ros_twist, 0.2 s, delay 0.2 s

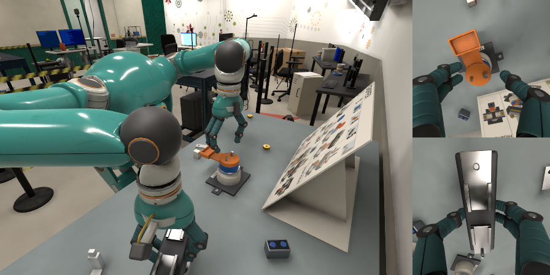R 499 -439 79, 0 0 -100, -96 -29 0, 41, tips 0 -31 145, 12 27 146, -12 27 146. L 479 -117 122, 0 0 -100, 54 84 0, 63, tips 0 41 145, 12 -39 147, -12 -39 147. Base. Camera 652 -601 433, -38 78 -50, 90 43 -2

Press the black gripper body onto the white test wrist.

right_twist: {linear: {x: 0.046, y: 0.264, z: 0.065}, angular: {x: 0.00, y: 0.00, z: -0.50}}
right_gripper: {position: 0.026}
right_thumb: {thumb_x: 0.000, thumb_y: 0.000, thumb_z: 0.000}
right_index: {index_x: 0.000, index_y: 0.000, index_z: 0.000}
right_middle: {middle_x: 0.000, middle_y: 0.000, middle_z: 0.000}
left_twist: {linear: {x: -0.185, y: 0.196, z: -0.033}, angular: {x: 0.01, y: 0.00, z: -1.46}}
left_gripper: {position: 0.031}
left_thumb: {thumb_x: 0.000, thumb_y: -0.026, thumb_z: 0.001}
left_index: {index_x: 0.000, index_y: 0.025, index_z: 0.001}
left_middle: {middle_x: 0.000, middle_y: 0.029, middle_z: 0.001}
cmd_vel: {linear: {x: 0.000, y: 0.000}, angular: {z: 0.00}}
